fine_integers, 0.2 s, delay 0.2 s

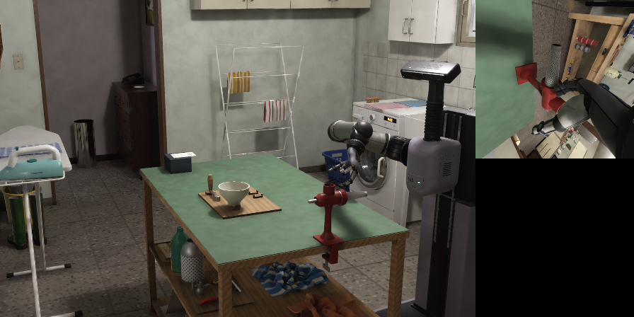R 548 56 204, 74 -33 -59, 8 91 -40, 75, tips 13 -3 105, 19 87 104, 5 81 106, -9 34 55. Base. Camera 1717 1600 784, -43 -86 -26, -89 45 -1
54777,5565,20377,-1237,22459,-5182,7455,1260,-310,10463,1877,8662,10374,514,8146,10567,-854,3375,5518,0,0,0

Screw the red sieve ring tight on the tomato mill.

55920,10257,21104,-1217,22449,-5505,7113,1208,-371,10453,1988,8055,10572,555,8171,10572,-856,3384,5469,19,-51,-10
